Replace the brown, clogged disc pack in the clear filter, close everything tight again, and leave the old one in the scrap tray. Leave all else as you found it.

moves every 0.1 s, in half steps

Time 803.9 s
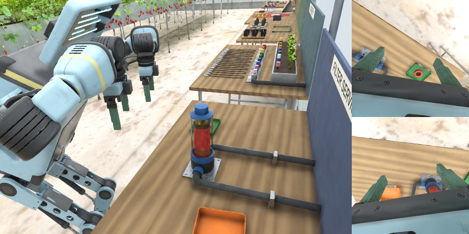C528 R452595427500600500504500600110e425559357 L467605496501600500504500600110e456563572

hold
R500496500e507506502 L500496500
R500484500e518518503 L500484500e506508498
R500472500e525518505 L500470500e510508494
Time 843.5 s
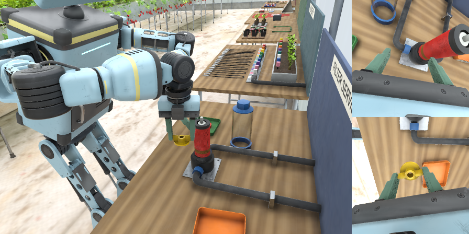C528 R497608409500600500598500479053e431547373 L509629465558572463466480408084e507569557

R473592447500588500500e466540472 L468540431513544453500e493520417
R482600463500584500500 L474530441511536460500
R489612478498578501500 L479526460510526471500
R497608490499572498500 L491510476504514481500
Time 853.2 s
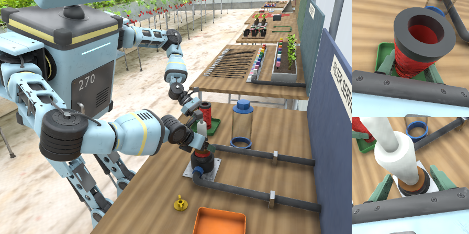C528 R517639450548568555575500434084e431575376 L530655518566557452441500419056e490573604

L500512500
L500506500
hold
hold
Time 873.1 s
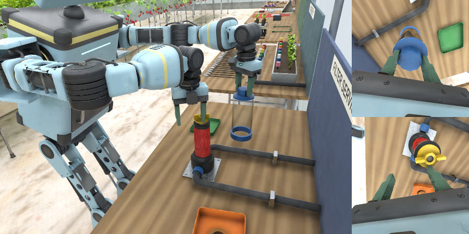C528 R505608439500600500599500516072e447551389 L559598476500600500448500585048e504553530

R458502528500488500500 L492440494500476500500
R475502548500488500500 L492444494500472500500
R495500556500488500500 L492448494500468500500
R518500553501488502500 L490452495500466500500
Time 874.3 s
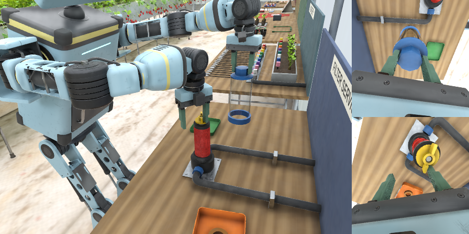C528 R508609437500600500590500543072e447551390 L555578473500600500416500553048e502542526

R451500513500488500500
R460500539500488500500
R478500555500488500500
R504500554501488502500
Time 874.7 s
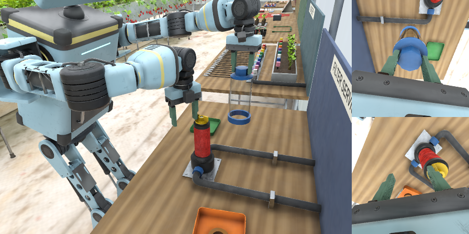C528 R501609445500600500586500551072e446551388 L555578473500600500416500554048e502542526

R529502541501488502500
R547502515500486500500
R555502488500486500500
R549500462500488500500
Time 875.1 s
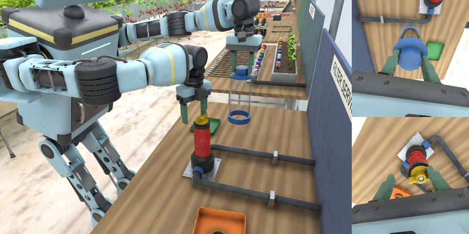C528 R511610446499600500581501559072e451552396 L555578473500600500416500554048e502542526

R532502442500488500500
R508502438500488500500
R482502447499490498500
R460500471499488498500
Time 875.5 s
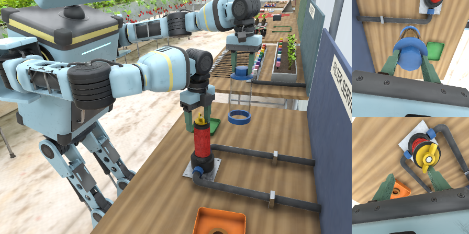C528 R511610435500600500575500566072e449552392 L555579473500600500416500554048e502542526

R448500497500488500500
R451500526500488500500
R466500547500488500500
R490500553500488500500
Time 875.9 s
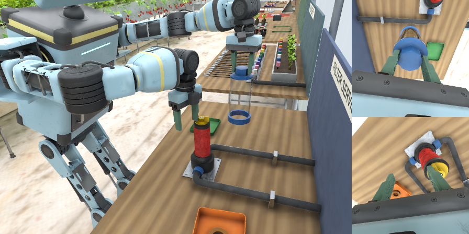C528 R503610441500600500569500573072e445552387 L555578473500600500416500554048e502542526

R517502548501486502500
R540502529501486502500
R556502505500488500500
R556500498500498500500
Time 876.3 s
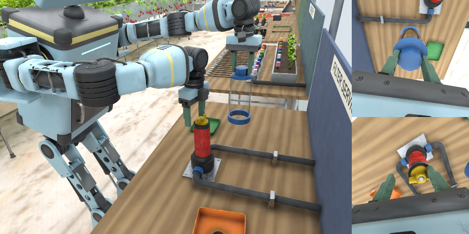C528 R512610445500600500562500578072e451553395 L555578473500600500416500554048e502542526

R540500511500516500500
R523500518499544498500
R509500511499576498500
R501500502500572500500
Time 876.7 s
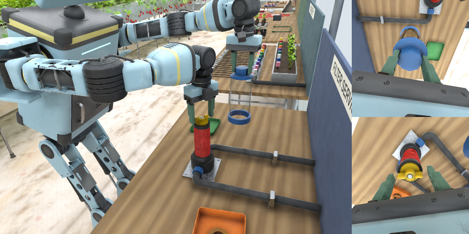C528 R516610448500600500587501548072e454553401 L555578473500600500416500554048e502542526

R499500498500538500500
hold
hold
R500498500500498500470
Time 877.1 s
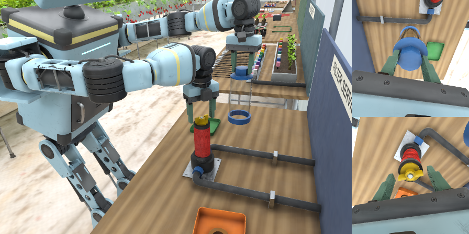C528 R516610448499600500592501540072e454553401 L555579473500600500416500554048e502542526

hold
hold
hold
R500500500500508500500
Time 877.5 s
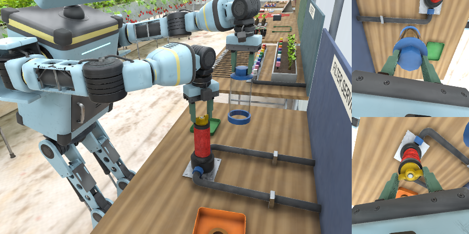C528 R516610448499600500592501540053e454553401 L555579473500600500416500554048e502542526

R500500500500544500500e499492498
R500502500500582500500
R500502500500600500500
R500502500499602498500
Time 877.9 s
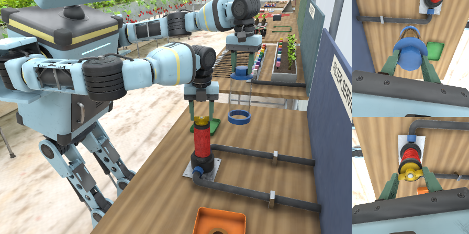C528 R516610448499600500598501481053e454552401 L555579473500600500416500554048e502542526

R500502500499604498500
R498502501499604498500
R498502501499604498500
R498502501499604498500
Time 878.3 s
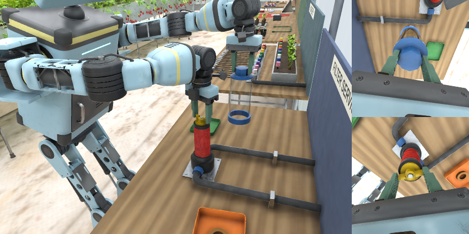C528 R516610448500600501556501417053e454552401 L555579473500600500416500554048e502542526

R498502501499602498500
R498502501498602501500
R498502501498604501500
R498502501498604501500
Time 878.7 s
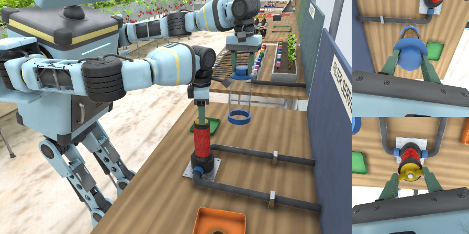C528 R516610447500600501482501402053e454552401 L555579473500600500416500554048e502542526

R498502501498604501500e497490500
R497502503498604501500
R497502503498604501500
R498502504498602501500
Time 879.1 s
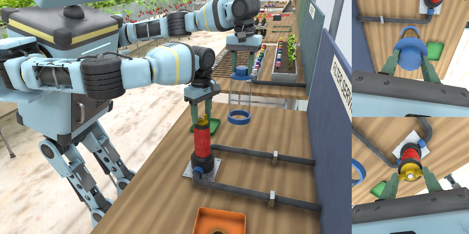C528 R516611447501600501418501442053e453551400 L555579473500600500416500554048e502542526

R498502504498602501500
R500502503498596501500
R500500503498560501500
R500500503500524500500
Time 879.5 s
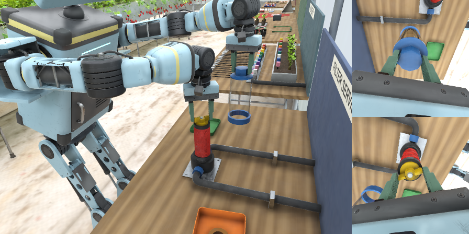C528 R516611448501600499400501492053e454550401 L555579473500600500416500554048e502542526

hold
hold
R500502500500504500519
hold
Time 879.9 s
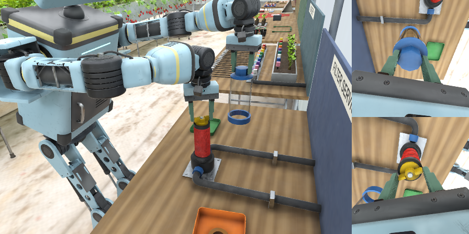C528 R516611448501600500400501494062e454550401 L555578473500600500416500554048e502542526

hold
hold
R500496500
R500482500
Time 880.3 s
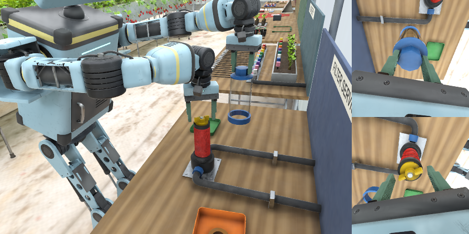C528 R516610448501600500400501495072e454550401 L555578473500600500416500554048e502542526

R499466498 L497496500
R494448490 L490486495500498500500
R486440480 L484470487500496500500
R470450458 L471446478500492500500
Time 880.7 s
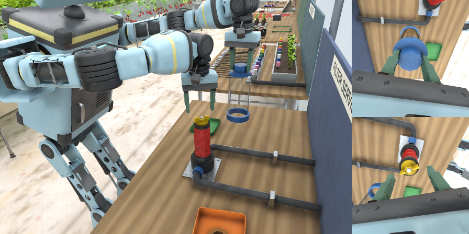C528 R514599445501600500400501495072e452545399 L553574471500600500414500552048e502541525

R455470434 L459428470500488500500e483458486
R442480416 L452418465500488500500
R437484409 L448418463502488499500
R437486407 L440428457500484500500
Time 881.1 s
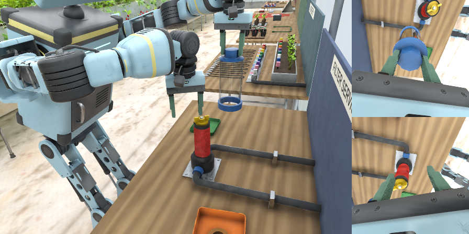C528 R502595426501600500400501495072e440543382 L542557463500600500410500543048e497531520

R436486405 L432442450500482500500
R434486406e419492435 L422462445500480500500
R434486406 L418480443500478500500e484478487
R435486408 L422494445500480500500e482476491
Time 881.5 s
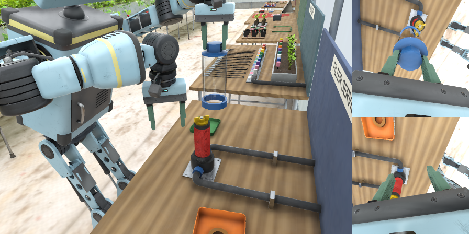C528 R488592405501600500400501495072e423542368 L525550452500600500404500528048e493526515

R437484407 L429504450500482500500e482478491
R440486410 L448530463500486500500e497498497
R443488417 L471554478500490500500
R458490438 L488582492
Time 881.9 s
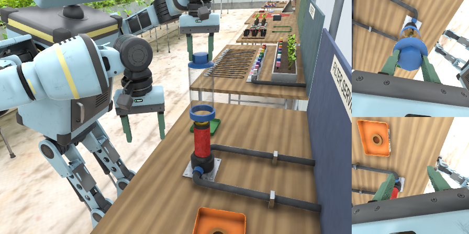C528 R475589386501600500400501495072e404542359 L515559444501600500402501520048e492525515

R472496461 L497604500
R487498482 L501612502
L500610500e523556518
L500598500e516546513
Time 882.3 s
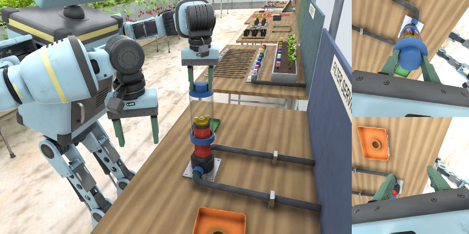C528 R473589383501600500400501495072e400543357 L515583444500600500402500520048e498538519

L498584501e512540508
L500560500
L500546500
L500534500
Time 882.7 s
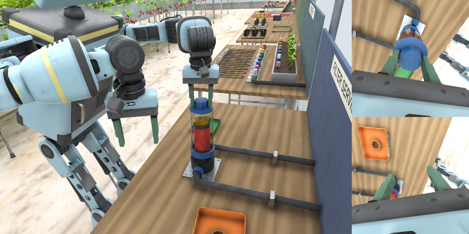C528 R473588383501600500400501495072e400543357 L515596444500600500402500520048e500546520

L498528501
L498516501
hold
hold
hold
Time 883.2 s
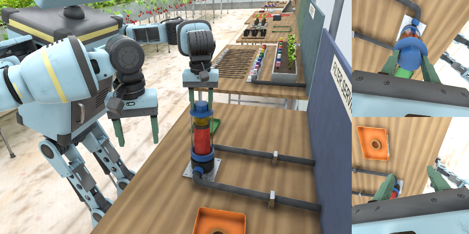C528 R473588383501600500400501495072e400543357 L515598444500600500402500520048e501548521

L500506500500550500500
L497506500500598500500e500502500
L499506498500618500500
L499506498501620502500
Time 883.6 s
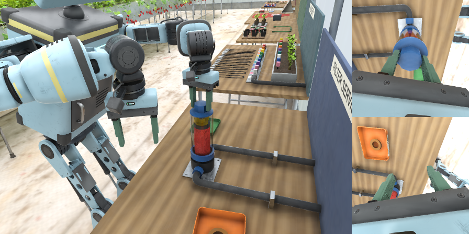C528 R473588383501600500400501495072e400543357 L515598444500600500428500570048e501548521

L499504498501620502500e499504498
L499504498501620502500
L500504497501620502500
L500504497501620502500e499500498
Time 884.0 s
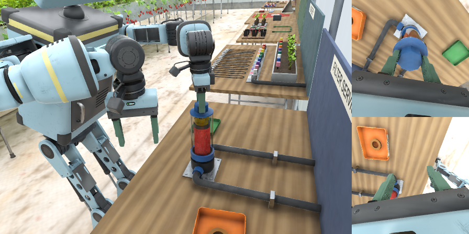C528 R473588383501600500400500495072e400543357 L515598445501600500508500600048e501549521

L500504497501620502500
L500504497501620502500
L499504496500620500500e499502498
L499502496498620501500
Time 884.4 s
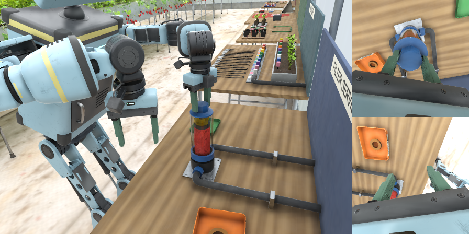C528 R473588383501600500400501495072e400543357 L515598445500600500583500556048e501549521

L499502496498620501500
L498502494498620501500e499500498
L498502494500620503500
L498502494500620503500
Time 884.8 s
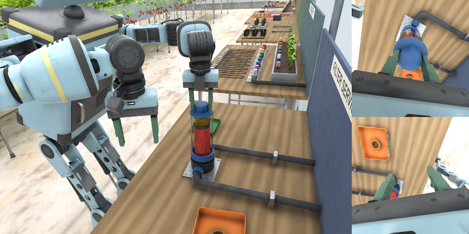C528 R473588383501600500400501495072e400543357 L515598445501600500596499472048e501549521

L496502495500620503500e500502497
L496502495500620503500
L496502495500622503500
L496500495501622504500e496500495
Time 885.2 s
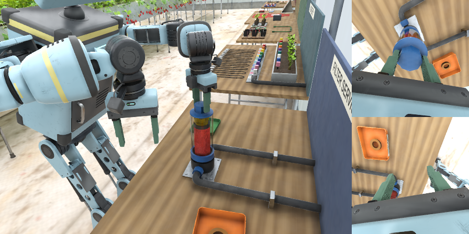C528 R473588383500600500400500495072e400543357 L515599445501600500539499408048e501550521

L495500497501620504500
L495500497501620502500
L495500497501620502500e498500494
L496500498501620502500
